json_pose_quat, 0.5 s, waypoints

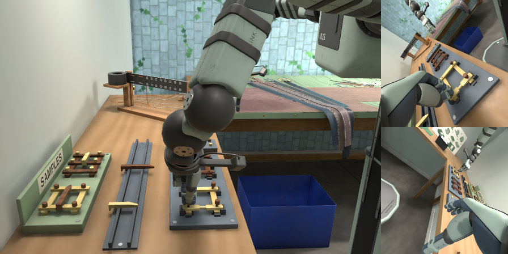R 328 -207 68, -1 0 -100, 36 93 -1, 81, tips 13 -10 103, 18 89 104, 3 90 105, -11 90 102. L 458 286 45, 1 0 -100, -8 100 0, 0, tips 12 -40 102, 20 -41 105, 4 -40 104, -8 -37 47. Base. Camera 440 859 399, 3 -94 -34, -100 -3 1
{"right": {"position": [0.328, -0.207, 0.068], "rotation": [0.006, -0.181, -0.983, 0.003], "gripper": 0.081, "thumb": [0.013, -0.010, 0.103], "index": [0.018, 0.089, 0.104], "middle": [0.003, 0.090, 0.105], "ring": [-0.011, 0.090, 0.102]}, "left": {"position": [0.458, 0.286, 0.045], "rotation": [0.004, -0.042, 0.999, 0.000], "gripper": 0.000, "thumb": [0.012, -0.040, 0.102], "index": [0.020, -0.041, 0.105], "middle": [0.004, -0.040, 0.104], "ring": [-0.008, -0.037, 0.047]}, "base": [0.000, 0.000, 0.000]}

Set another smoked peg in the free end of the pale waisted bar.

{"left": {"position": [0.458, 0.287, 0.040], "thumb": [0.014, -0.050, 0.098], "index": [0.017, -0.034, 0.102], "middle": [0.004, -0.036, 0.102]}}
